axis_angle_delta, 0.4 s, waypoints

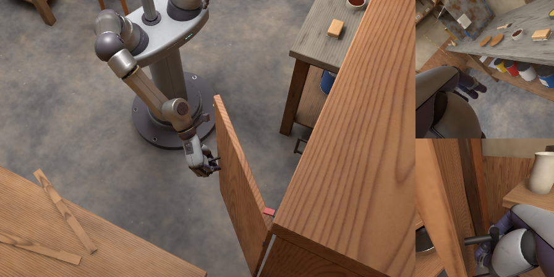R 746 -257 899, 44 40 -80, 68 -74 1, 0, tips 15 51 134, 23 58 137, 5 58 136, -13 63 134. L 251 165 1051, -7 11 -99, 1 -99 -12, 106, tips 17 12 136, 28 -115 137, 6 -116 138, -18 -116 134. Camera 1213 -580 2290, -37 24 -90, 63 78 -5

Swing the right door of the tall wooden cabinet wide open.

right position: -1.4 -7.1 -0.1; rotation: -0.41 0.80 -0.44 1.2; thumb: 0.6 3.0 -1.6; index: -0.2 -2.1 -1.1; middle: 0.0 -0.7 -0.4; ring: 0.1 -0.8 -0.3
left position: 0.0 0.0 0.0; rotation: -0.25 -0.71 0.66 0.6
